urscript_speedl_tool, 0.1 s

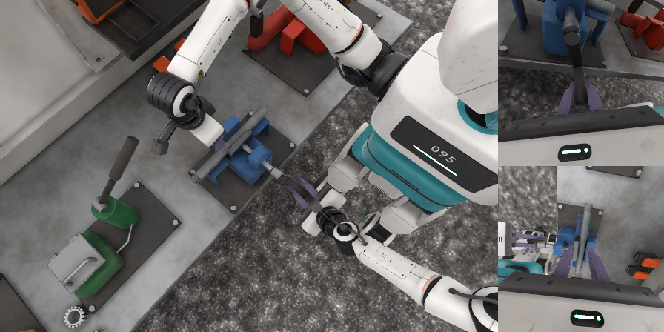R -111 700 327, 13 98 14, -74 0 67, 36. L 113 920 275, -36 62 69, 61 -40 68, 24. Camera 944, -3 94 34, 100 3 0

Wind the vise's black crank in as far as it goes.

speedl(in_tool([0.000, 0.000, 0.000, 0.00, 0.00, 0.00]), a=5) # right
rq_move(183) # right
speedl(in_tool([0.061, -0.147, -0.055, 0.00, 0.00, 0.00]), a=5) # left
rq_move(216) # left
